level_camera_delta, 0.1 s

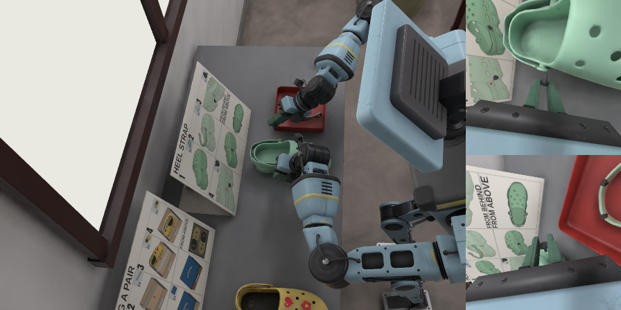R -25 1264 882, -73 68 -5, 64 72 26, 15. L -14 1278 682, -47 86 19, 86 50 -14, 15. Base. Camera 1341, -11 85 51, 99 13 0

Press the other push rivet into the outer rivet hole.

R522507491487520484485 L500500500500500500485 B500500500
